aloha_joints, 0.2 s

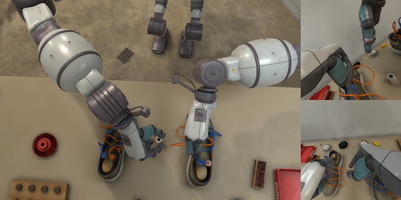R joints 138 35 -88 84 -81 64 -110, 873 6 167, -28 60 -75, 93 -3 -37, 3, tips 21 41 153, 24 75 155, 8 54 93. L joints 132 44 -88 113 29 -74 75, 874 109 135, 49 7 -87, -87 3 -49, 0, tips 24 -48 133, 28 -64 136, 9 -56 78. Torso joints 240. Base. Camera 980 5 1023, -27 -6 -96, -16 99 -1
[2.297, 0.770, -1.543, 1.978, 0.514, -1.298, 1.317, 0.00, 0.024, -0.048, 0.133, 0.028, -0.064, 0.136, 0.009, -0.056, 0.078, 2.404, 0.603, -1.534, 1.470, -1.408, 1.114, -1.913, 0.02, 0.021, 0.041, 0.153, 0.024, 0.075, 0.155, 0.008, 0.054, 0.093, 0.240, 0.000, 0.000, 0.000]

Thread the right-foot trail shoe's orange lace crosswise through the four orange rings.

[2.298, 0.791, -1.545, 1.990, 0.514, -1.298, 1.295, 0.00, 0.025, -0.057, 0.129, 0.030, -0.056, 0.130, 0.009, -0.056, 0.079, 2.373, 0.596, -1.537, 1.501, -1.437, 1.020, -1.802, 0.03, 0.021, 0.042, 0.153, 0.024, 0.076, 0.155, 0.008, 0.054, 0.093, 0.240, 0.000, 0.000, 0.000]
